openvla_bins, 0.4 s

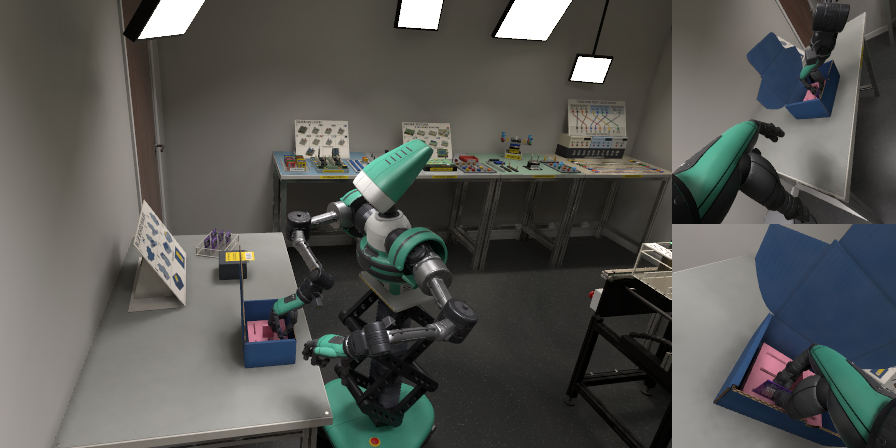R -172 345 1513, -14 91 39, -98 -8 -16, 4, tips 15 37 123, 24 53 127, 6 58 125, -10 43 56, -22 42 51. L -25 369 1221, -23 84 50, 79 46 -42, 96, tips 15 12 123, 23 -106 124, 6 -106 125, -10 -40 66, -21 -39 60. Base. Camera 1845, 7 -92 -40

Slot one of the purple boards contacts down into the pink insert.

128 126 128 128 128 128 55 128 125 129 126 127 128 128 127 129 128 127 133 129 126 132 128 128 128 128 128 128 255 128 128 128 128 128 128 128 128 128 128 128 128 128 128 128 128 128 128
